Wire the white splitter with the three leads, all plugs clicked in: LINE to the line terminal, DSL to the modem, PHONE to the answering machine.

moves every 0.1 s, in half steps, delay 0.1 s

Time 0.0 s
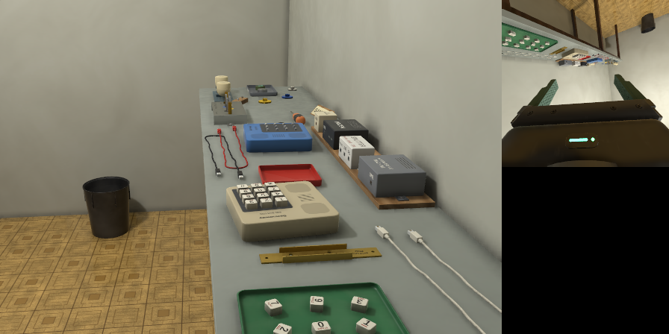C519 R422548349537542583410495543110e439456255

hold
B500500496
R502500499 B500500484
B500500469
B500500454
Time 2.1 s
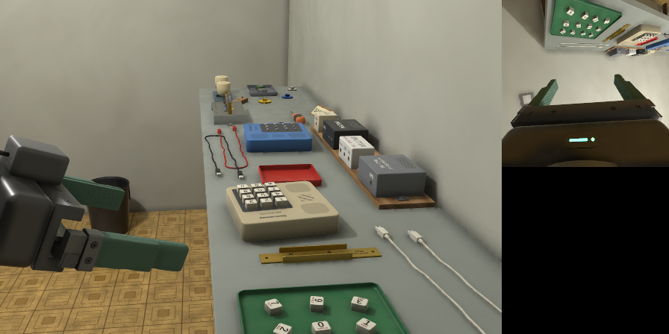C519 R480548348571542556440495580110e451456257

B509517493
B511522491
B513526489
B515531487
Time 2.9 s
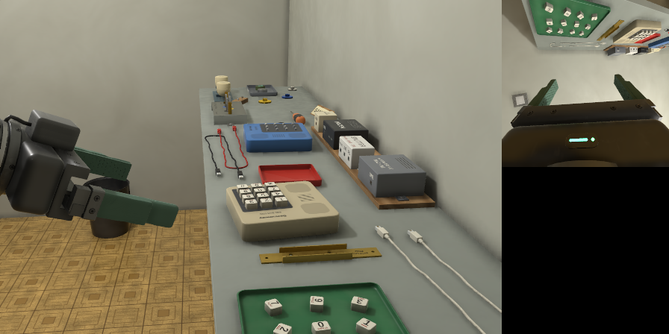C519 R475548370575542551446495584110e440456282

B525549479
B527552478
B528554477
B529557476
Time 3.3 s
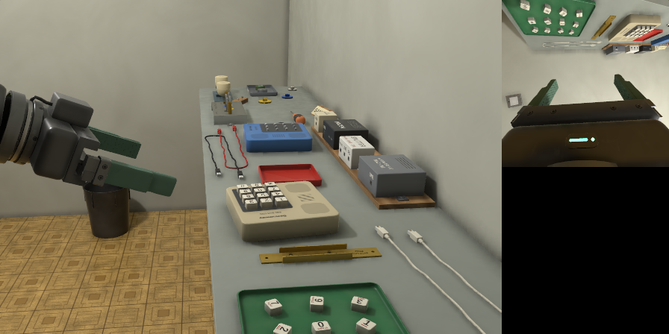C519 R473548388578542546451495587110e434456298

B531559475
B532561474
B533563473
B533565473
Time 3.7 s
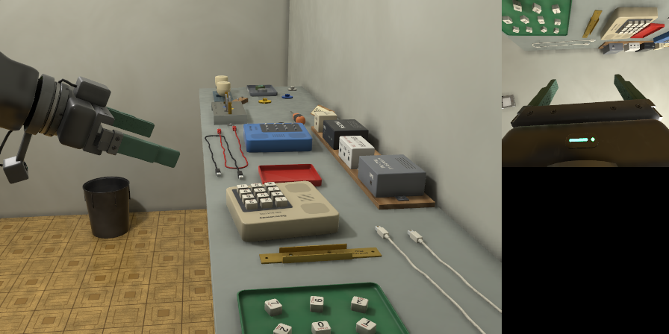C519 R472548414582542540459495591110e425456331

B534566472
B535566472
B535567472
B535567472
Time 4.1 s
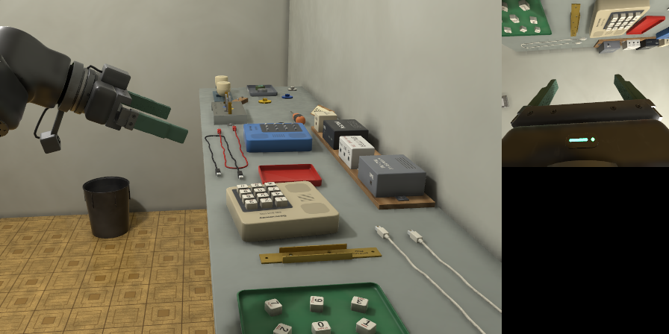C519 R473548440585542533467495594110e419456362

B535567471
B535566471
B534566472
B533565473
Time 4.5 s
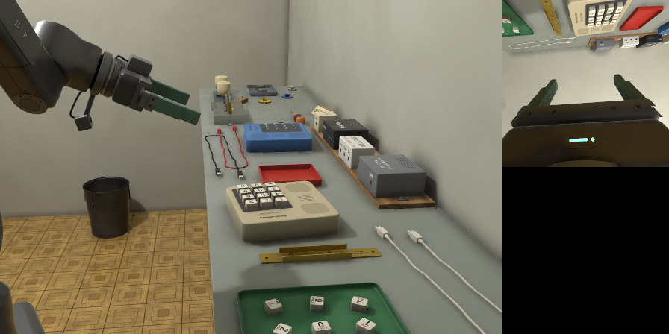C519 R476548466587542525475495597110e416456392

B533564473
B532562474
B531560475
B530557475
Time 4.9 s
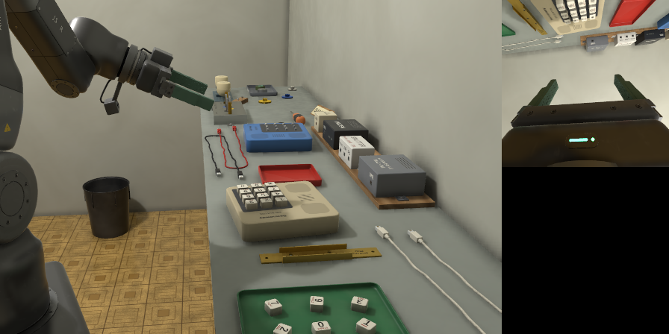C519 R481548490589542518482495598110e415456421

B529555476
B527553478
B525550479
B523546480
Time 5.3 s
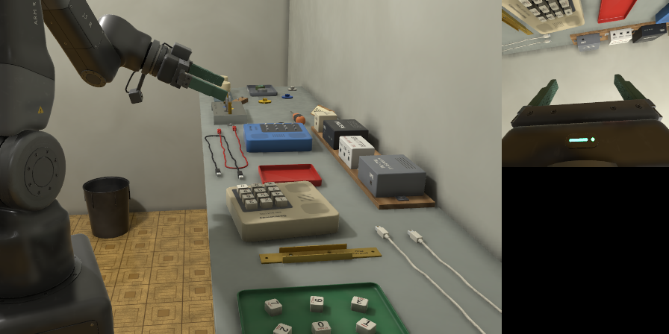C519 R486548508590542513488495599110e416456440

B522543482
B520540484
B518536485
B516531486
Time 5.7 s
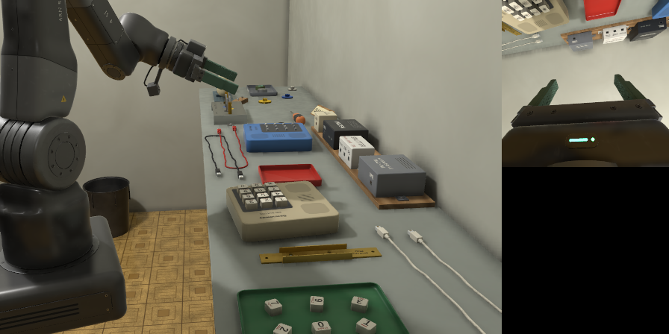C519 R492548525590542507494495600110e418456464

B514527488
B512523491
B509519493
B507514494
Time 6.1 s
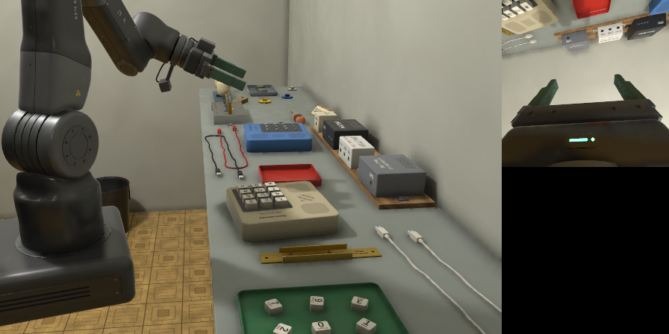C519 R495548534591542505497495600110e420456475

B505510495
B503505498
hold
hold
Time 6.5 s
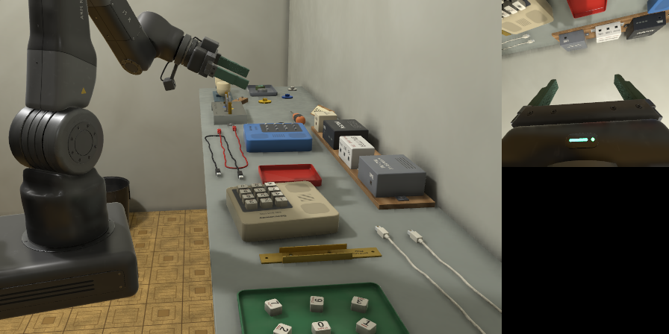C519 R497548536591542504498495600110e420456478

hold
hold
R507502493502502502500
R514506485505504507494
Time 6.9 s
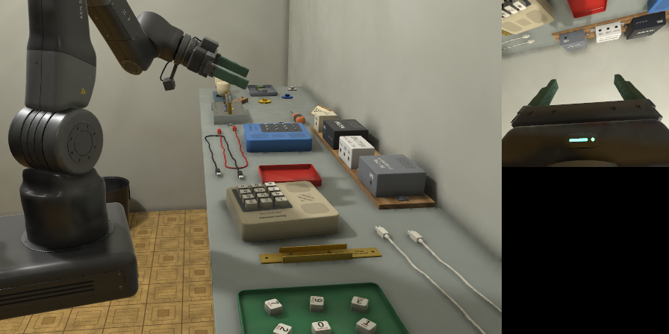C519 R497548535590542504499494600110e421456478

R527512473509510511500
R538516462512514515487
R549522451516516520500
R554524443520518524491
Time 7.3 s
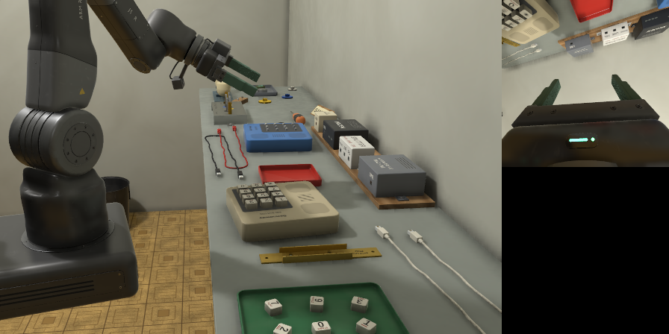C519 R505552528585552500509486599097e422455475

R558526442521520526500
R558526444519522526493
R556526443520522524500
R556526445520520524494
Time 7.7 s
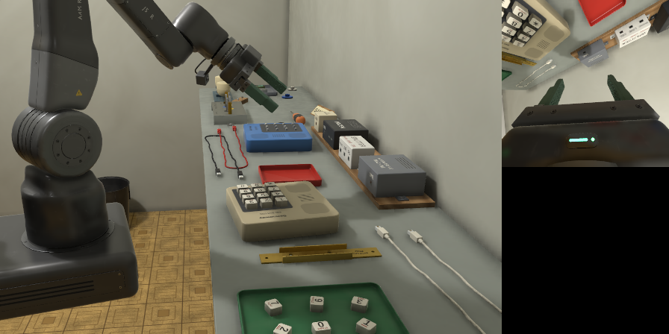C519 R517557515573568497527474593084e425456474

R556526443520520524500
R554524447520520524496
R543520456516516520500
R532514467510512515497
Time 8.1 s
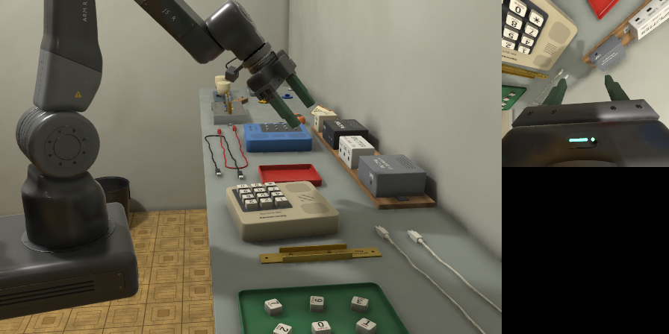C519 R528562506562579498543468584074e430456475

R527512473509512513500
R529512471509512513493
R540516460512516519500
R549520451518520524494
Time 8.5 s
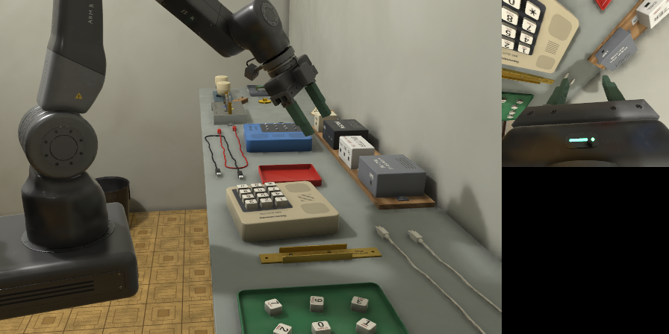C519 R536566498551586500556467576064e438458477

R554524447520520524500
R554524447520520524493
R554524447519520526500
R556522449521520526494
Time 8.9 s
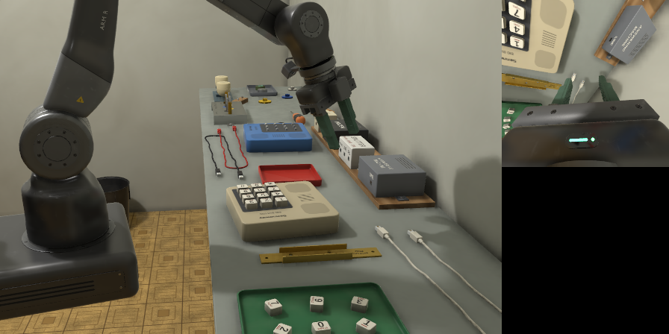C519 R548571486534594507572469562051e453462476

R556522449522520524500
R554522447520520524493
R554522447520520524500
R553526451519522526496
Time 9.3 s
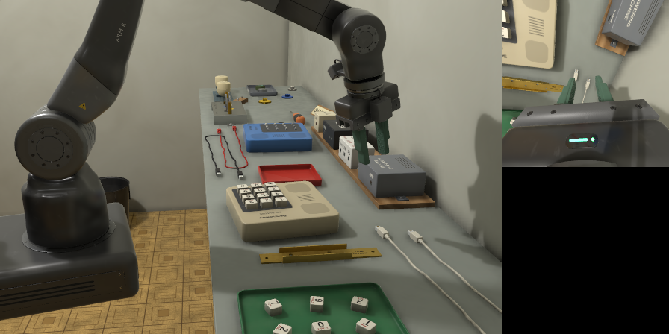C519 R560576475518597518586476545038e471471471

R553538457519522526500
R550552463520520524500
R541562474516516520500
R532562485512514515500
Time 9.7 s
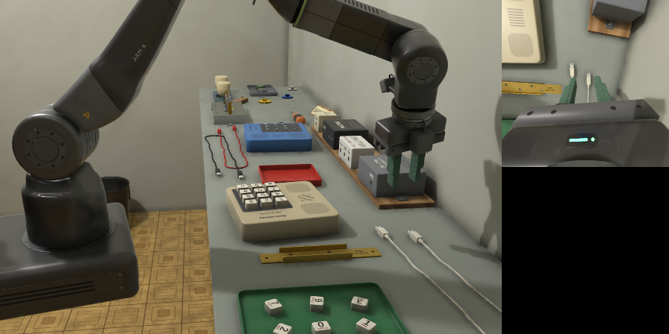C519 R571587467503595530595487530034e489485465

R519548494509510511500
R508530499505506507497
R502512502502502502497
R498502502500500500497
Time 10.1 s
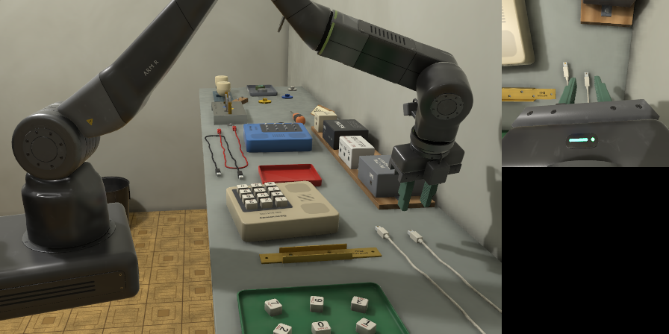C519 R574595467499594534597492524034e496492463

R498498500500500498497
hold
hold
R498498502
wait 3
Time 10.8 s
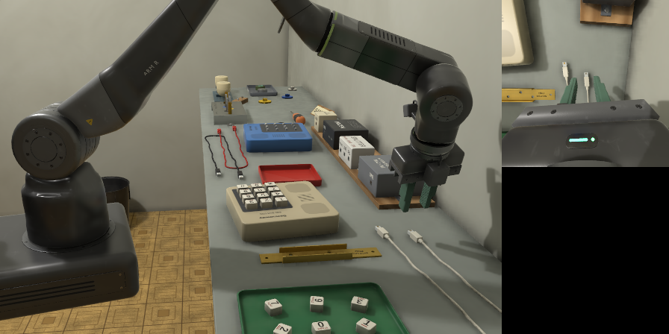C519 R574595467500594534597491524031e496491463

hold
R496496502
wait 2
R498498502
hold
R496498502
R490502501
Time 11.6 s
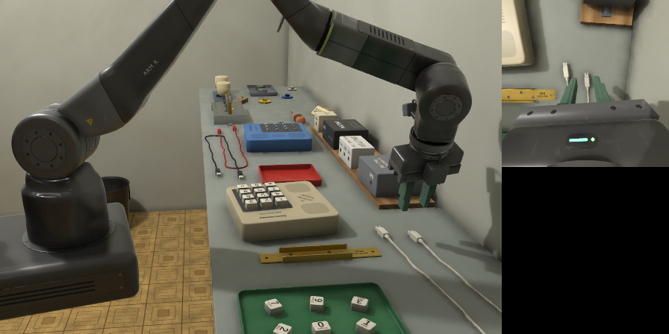C519 R574594467500594534597491524031e495491463

R480508502500500500495
R463516504
R449524507498500500491
R449532507
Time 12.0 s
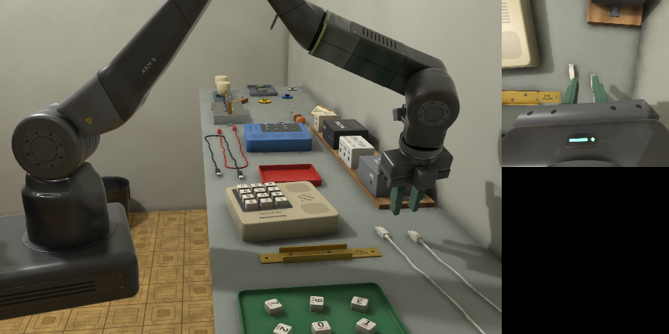C519 R567598467500594534597491524022e493488463

R459538506
R477540504
R494536501
R500530500
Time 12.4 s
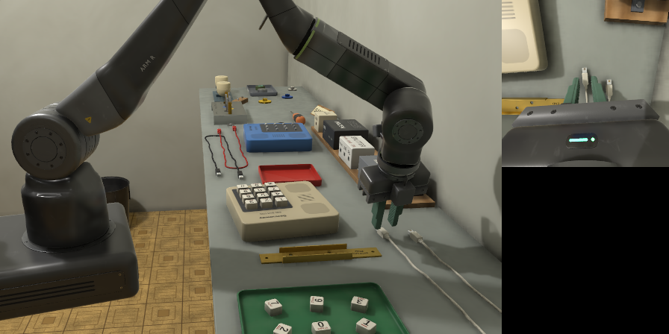C519 R562606468500594534597491524022e494489464

R500522500
R498510502
hold
R498500502500500500478
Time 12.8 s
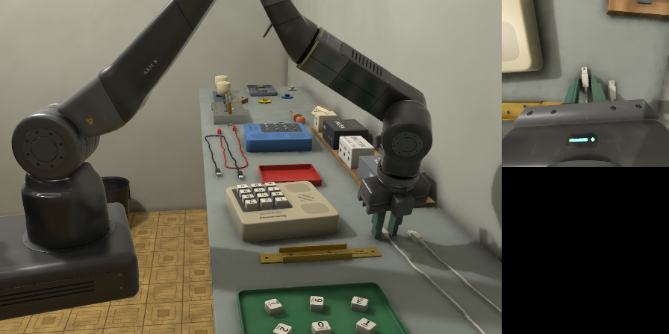C519 R562610468500594534597491524022e495491464

hold
hold
hold
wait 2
R496492500500504500500
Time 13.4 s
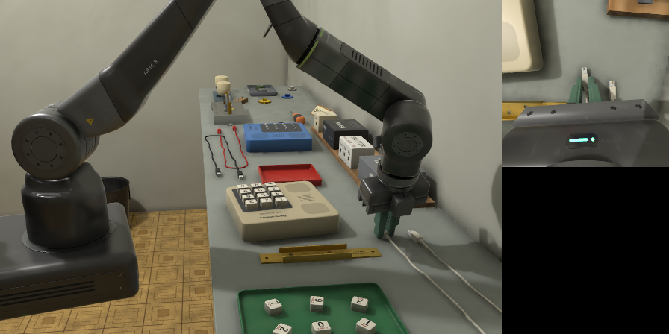C519 R562610468500594534597492524011e495491464

R494482499500508500500
R488466499500516500500
R482452500500524500500
R478436500502532500500
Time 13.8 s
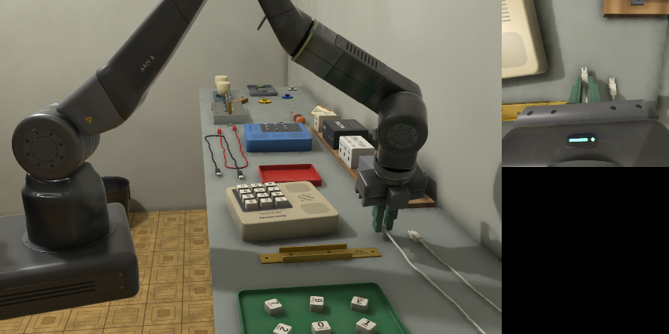C519 R560603468503594534599492513011e490486464

R476430498502536502500
R474428497500536502500
R476432502500536502500
R475436507500538500500
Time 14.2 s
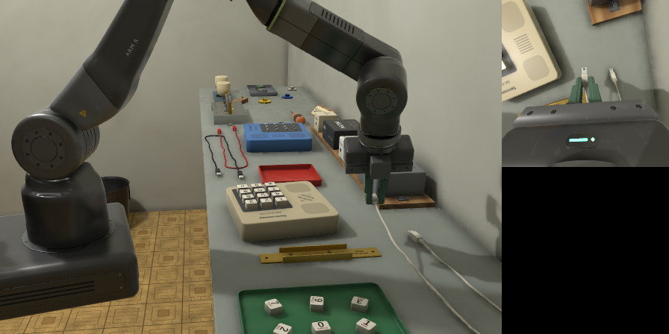C519 R555589467511594532599493486011e477475464

R475444511500538500500
R476454520502538500500
R479466528502538502500
R482478538500538502500
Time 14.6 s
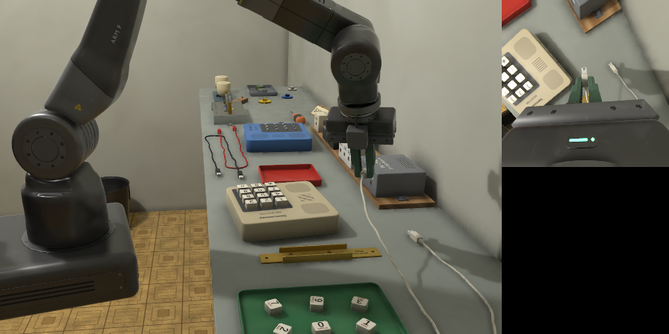C519 R551580470519594529592493462011e468469466

R485488545500538502500
R491494549500536500500
R497498550502538500500
R503500551502538500500
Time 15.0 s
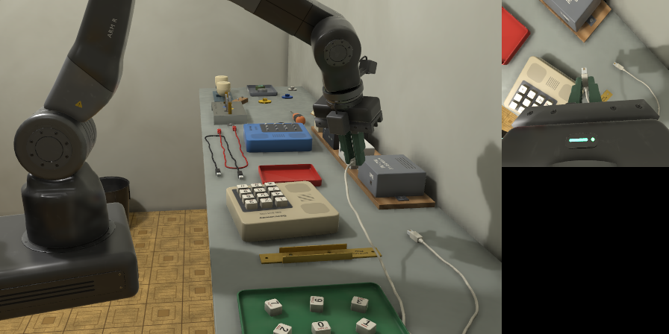C519 R549577481526594522576494435011e460465472

R507502551502538500500
R507508549500538500500
R510516543500538500500
R512526539502538500500
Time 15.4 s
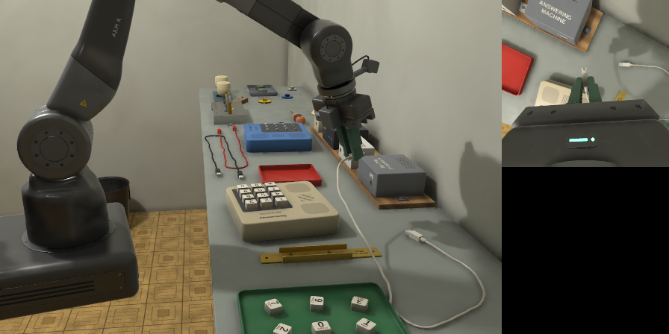C519 R551579492531594514555495416011e461466478

R510534535502538500500
R511538531502538500500
R511542529502538502500
R509540525502534502500
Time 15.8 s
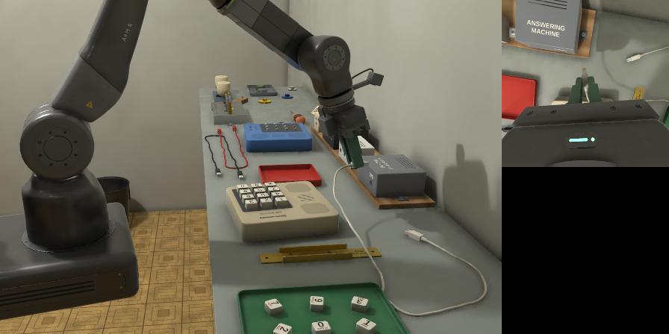C519 R554588499533594506529496404011e467470485

R508536519500528500500
R505524513500520498500
R501516506500514500500
R500506502
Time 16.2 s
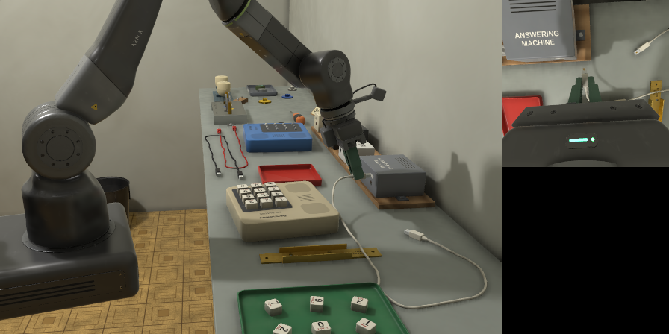C519 R555594502533594501513496401011e471474490

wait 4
R498498498
hold
hold
hold
R499502508
R500504518
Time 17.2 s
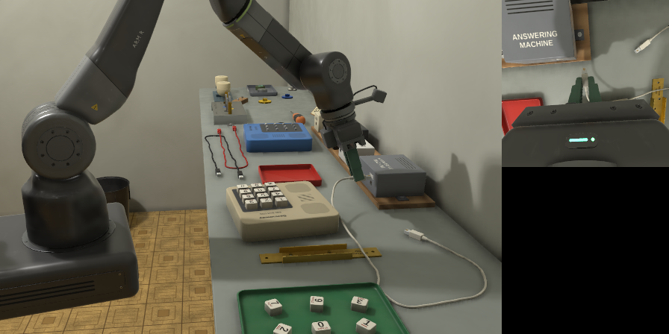C519 R555594502533594501513496401011e471474490

R501508532500502498500
R501512544
R503516547
R504520543
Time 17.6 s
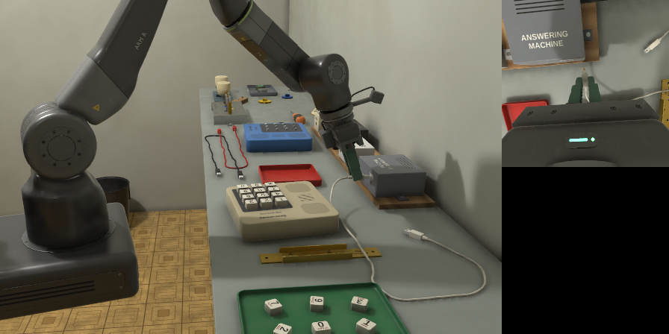C519 R556597510534594500512496401011e473477495

R503524526
R505524513
R506516503
R508506501
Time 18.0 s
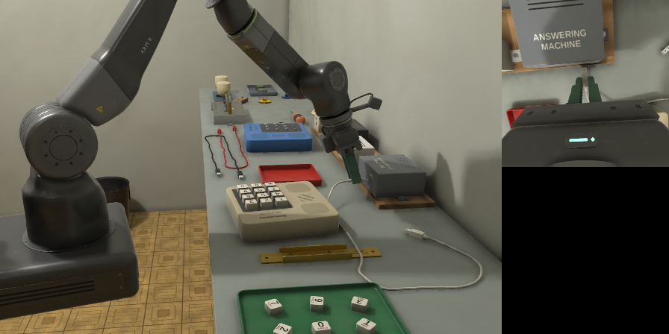C519 R557602515534594500512496401011e476481498

R508500501
R508500499
R508498499
R508498501
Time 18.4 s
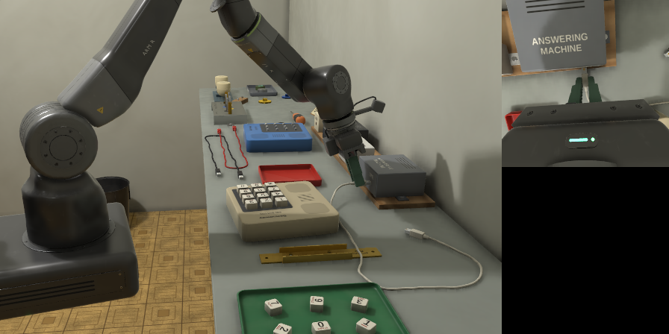C519 R559602515534594500512496401011e477482499

hold
hold
hold
R504498500
R510498501
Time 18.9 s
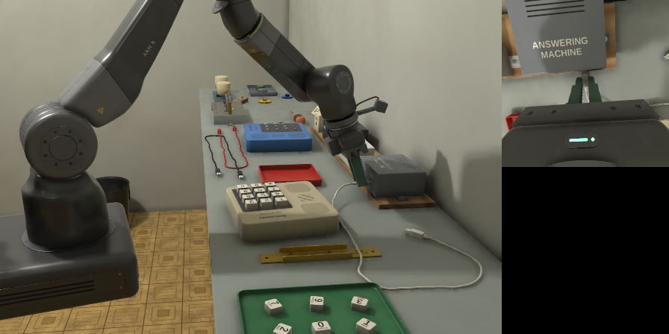C519 R560602516533594500512496401011e478482499

R514498501
R516498502
R516498502
R516498502
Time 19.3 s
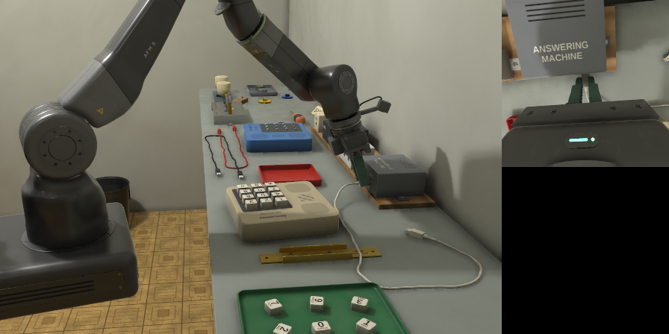C519 R562602516533595500512496401011e479483499

hold
hold
R510500501
R506500501
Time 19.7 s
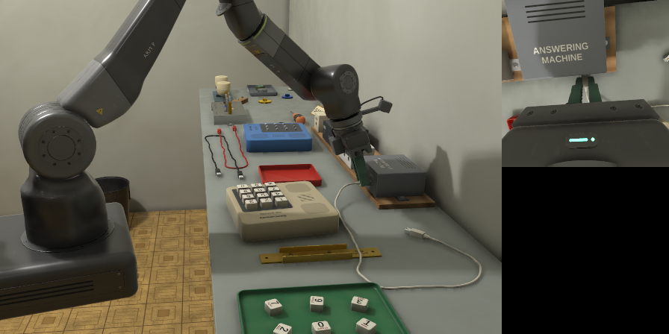C519 R562602516532595500512496401011e479483499

R500498500
R496498500
R496498498
R496498498
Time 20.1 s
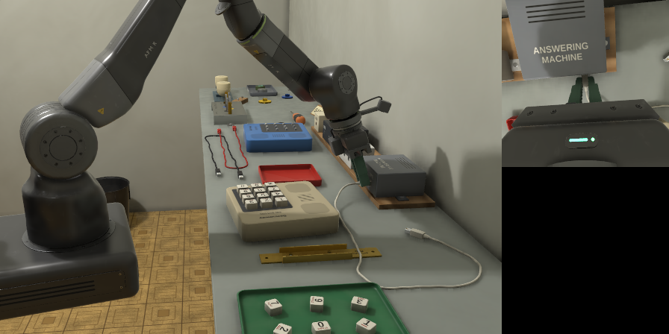C519 R562602516533594500512496401011e479483499

hold
hold
R496498498500500500511
hold
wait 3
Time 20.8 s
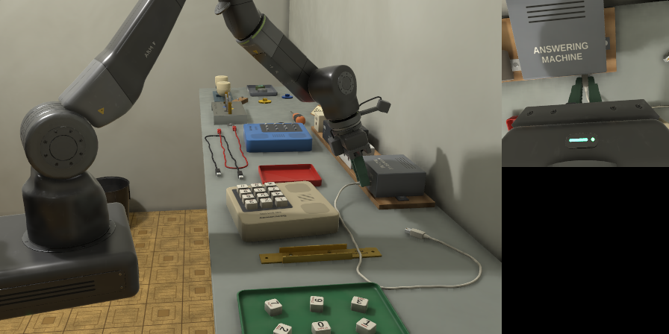C519 R562602516534594501512496401011e478482499

R498498500
R498494500500498500500
R494486499500494500500
R490472499500488498500
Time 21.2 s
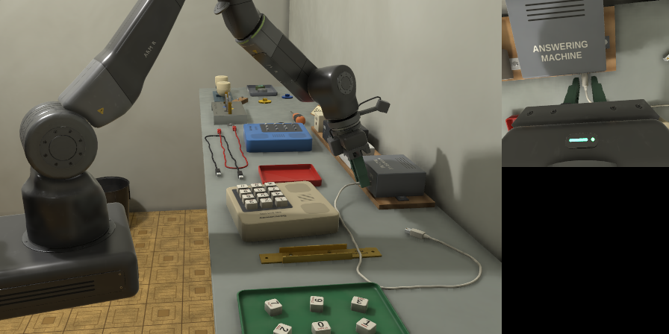C519 R561602516534594501513496401022e477482498

R484454498500480498500
R483442494498470496500
R481438488498464496500
R486446482498460496500
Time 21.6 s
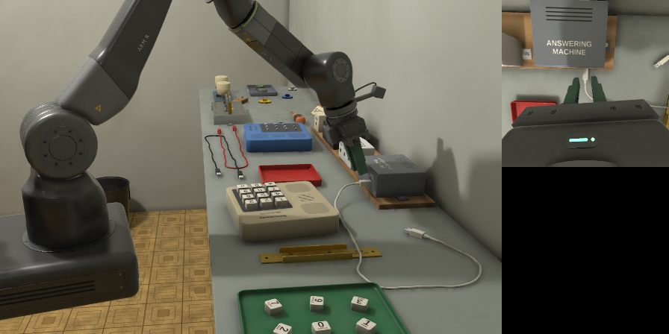C519 R558592515535593506530495405022e470474493

R495456475496458496500
R501470470496458496500
R507480467498460496500
R510488463498460496500
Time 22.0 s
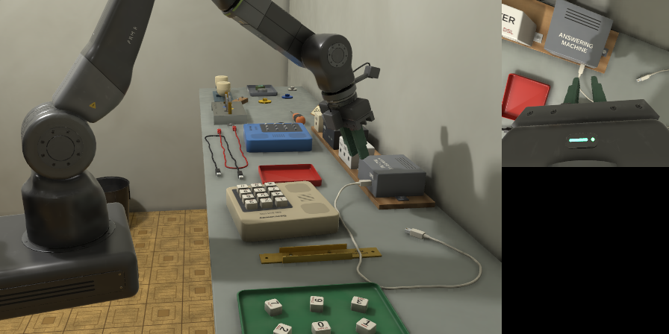C519 R557584510535592516557492418022e467471486

R512492459498458496500
R512494457497458494500
R514496457497458494500
R514496459496458496500
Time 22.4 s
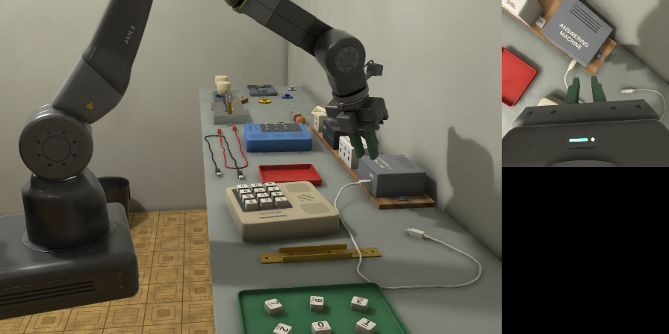C519 R560582501532591524579488439022e469471480

R514496459498458496500
R512496459498458496500
R513496457496458496500
R512496457497458494500
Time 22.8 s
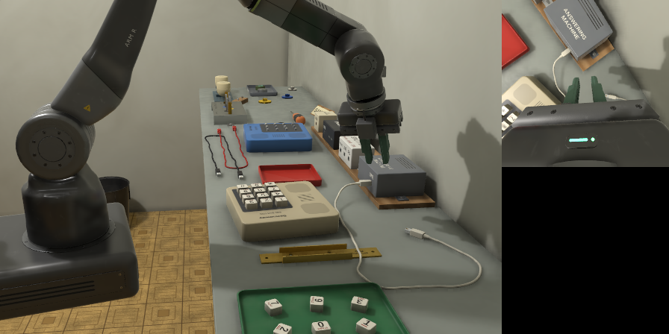C519 R564582492526591532593485467022e474473474

R512496457499458494500
R513496457498458496500
R512496457496460496500
R510496459498460496503
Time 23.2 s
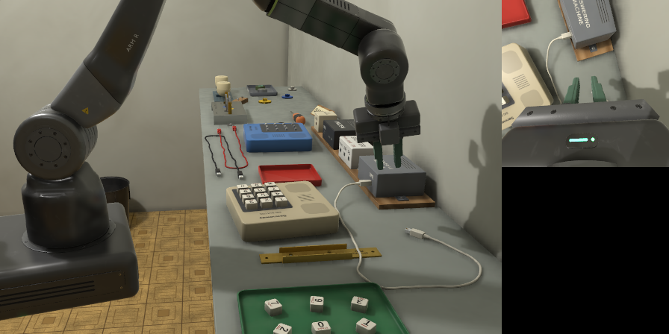C519 R567581483518591538598481497022e479476469

R510496459499458494500
R510500459497458494500
R512504461496460496500
R512512465498460496500
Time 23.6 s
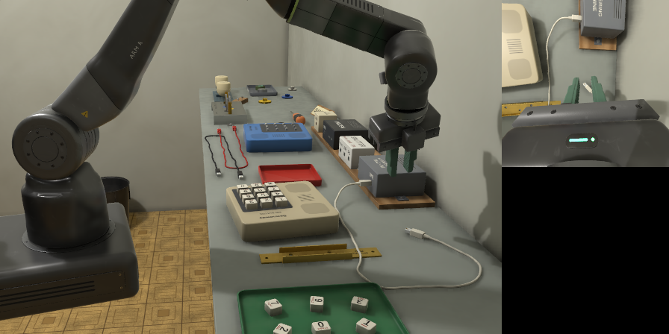C519 R570581474510591541594478527025e485481464

R513520469498458496500
R513530475497458494500
R514540481497460494500
R513544487498462496500
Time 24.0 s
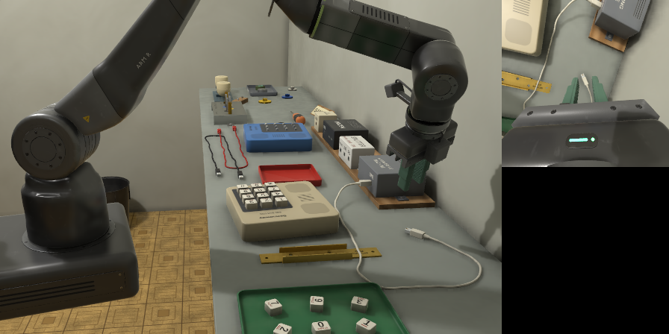C519 R573587467500591541580475555025e494489461

R511546493498468496500
R506540497498476496500
R504526500498484498500
R502514502500490498500
